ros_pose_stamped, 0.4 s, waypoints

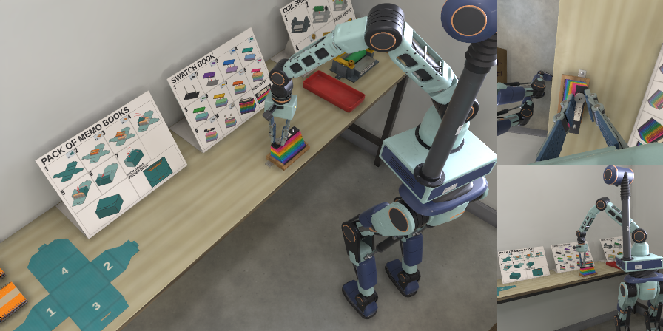R 347 398 101, -1 1 -100, 71 71 1, 23. Base. Camera -642 998 1292, 59 -29 -76, -45 -89 -1
pose: {position: {x: 0.3470, y: 0.3984, z: 0.1013}, orientation: {x: -0.382, y: -0.924, z: -0.005, w: 0.006}}
gripper: {position: 0.0234}
base: {forward: 0.0000, left: 0.0000, turn_left: 0.000}

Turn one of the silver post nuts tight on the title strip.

pose: {position: {x: 0.3462, y: 0.3966, z: 0.0973}, orientation: {x: -0.767, y: -0.642, z: 0.001, w: 0.005}}
gripper: {position: 0.0116}
base: {forward: -0.0001, left: 0.0001, turn_left: 0.000}
